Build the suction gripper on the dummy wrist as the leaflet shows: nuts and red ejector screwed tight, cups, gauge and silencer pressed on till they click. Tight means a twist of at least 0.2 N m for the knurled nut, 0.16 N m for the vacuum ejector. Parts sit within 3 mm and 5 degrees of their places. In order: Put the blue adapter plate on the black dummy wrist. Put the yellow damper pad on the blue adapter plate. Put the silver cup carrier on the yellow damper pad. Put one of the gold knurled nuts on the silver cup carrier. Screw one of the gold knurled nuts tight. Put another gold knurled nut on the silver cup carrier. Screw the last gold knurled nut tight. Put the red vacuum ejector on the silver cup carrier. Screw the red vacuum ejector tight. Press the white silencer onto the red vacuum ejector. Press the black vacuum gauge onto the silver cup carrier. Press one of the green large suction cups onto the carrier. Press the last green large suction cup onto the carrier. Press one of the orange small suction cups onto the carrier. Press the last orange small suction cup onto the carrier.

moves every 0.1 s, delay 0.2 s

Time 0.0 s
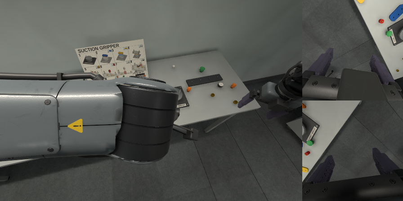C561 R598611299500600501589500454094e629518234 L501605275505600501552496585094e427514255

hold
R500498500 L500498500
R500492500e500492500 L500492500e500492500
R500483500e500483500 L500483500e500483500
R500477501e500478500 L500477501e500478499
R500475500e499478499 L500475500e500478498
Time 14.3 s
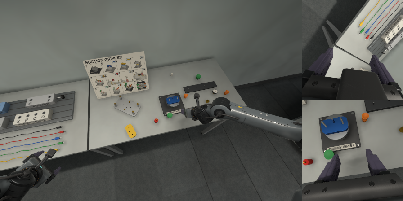C561 R556680332494586550598495520064e627595267 L383655259468588535437453562094e359571180

B501503501
B502511503
B504522507
B506533511
B508543514
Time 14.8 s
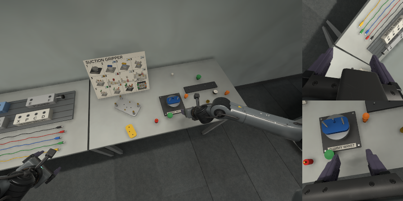C561 R557680332494586550598495520064e625595267 L383655259468588535437453562094e357571180

B510551516
B511556517
B512561519
B512564520
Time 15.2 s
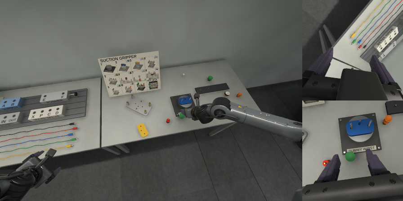C561 R557680332494586550598495520064e623595268 L383655259468588535437453562094e355571179

B512564520
B511562520
B511559519
B510554517
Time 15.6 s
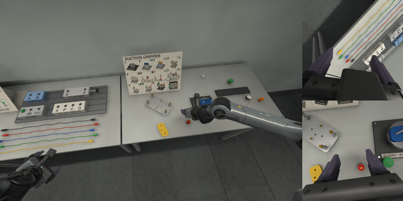C561 R556680332494586550598495520064e623595268 L382654259468588535437453562094e355571179

B509547515
B507539512
B506529509
B504518506
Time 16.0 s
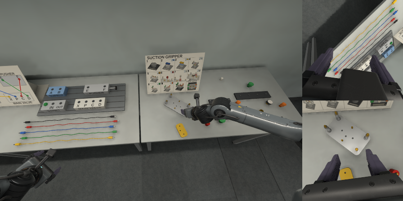C561 R556680332494586550598495520064e627595267 L382654259468588535437453562094e359572180

B501508503
hold
R502500499
hold
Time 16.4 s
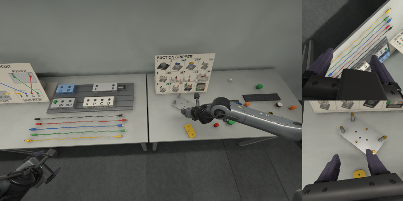C561 R556680332494586550598495520064e627595267 L382654259468588535437453562094e359572180

hold
hold
hold
hold
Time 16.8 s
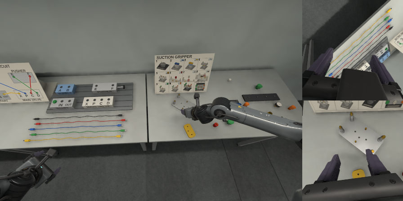C561 R556680332494586550598495520064e627595267 L383654259468588535437453562094e359571180

R503506491500499500508
R507513480500497501500
R511522467500495502500
R514527459499494502500
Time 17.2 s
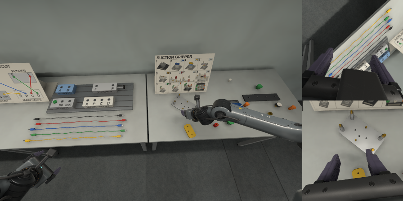C561 R558683328493586550597496522071e629595264 L383654259468588535437453562094e359571180

R515530455499494502500
R514529457500494502500
R510523468500495502500
R506515480
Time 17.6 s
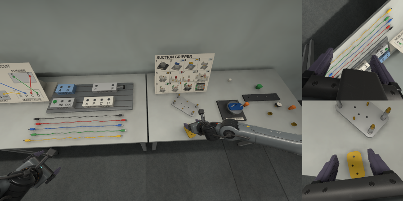C561 R564696309486587548595499531072e636593253 L383654259468588535437453562094e359571180

R503508491500499501500
R502504495
R501502498
hold
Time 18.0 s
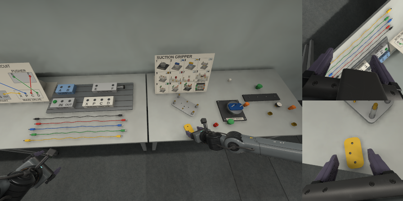C561 R565700303483587547594500533072e638593251 L383654259468588535437453562094e359571180

hold
hold
R499507505
R498515509
R496519510
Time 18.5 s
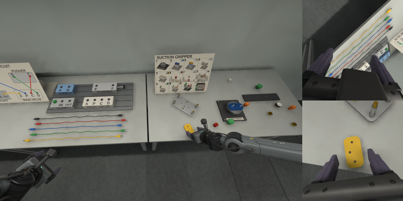C561 R565701304483587547594500533072e637594251 L383655259468588535437453562094e359571180

R496518510
R497514508
R498509505
R500504502
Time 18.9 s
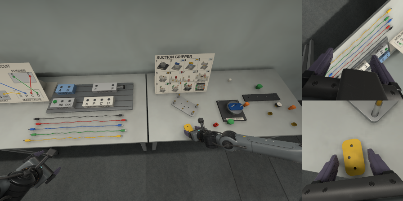C561 R564708308483587547594500533072e633600254 L383654259468588535437453562094e359571180

hold
R500500500
R499500500500501500460
R499500500500501500460
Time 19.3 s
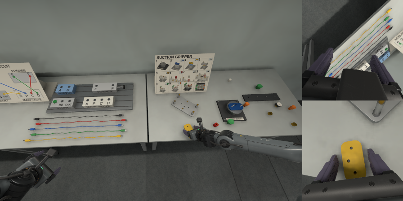C561 R564710309483587547594500533072e633601254 L383654259468588535437453562094e359571180

R500500500500500500460
hold
R501500500500500500460
R500500500500500500460
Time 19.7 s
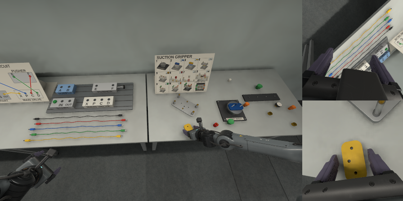C561 R564710309484587547595500532068e633601254 L383654259468588535437453562094e359571180

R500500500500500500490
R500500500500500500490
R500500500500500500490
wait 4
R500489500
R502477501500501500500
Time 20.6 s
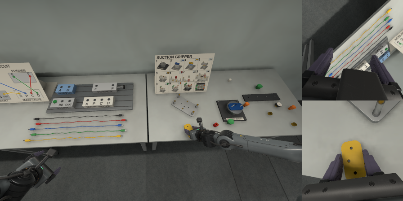C561 R564710309484587547595500532050e633601254 L383654259468588535437453562094e359571180

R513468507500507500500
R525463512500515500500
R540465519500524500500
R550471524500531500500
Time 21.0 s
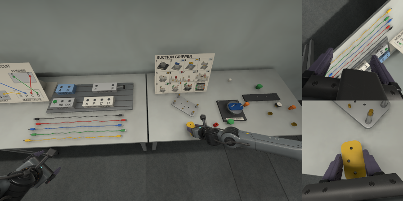C561 R567699311487586549597500525051e636596253 L383654259468588535437453562094e359571180

R556477526500534500500
R558482526500535499490
R559485526499536499490
R559487526499537500490e494500513
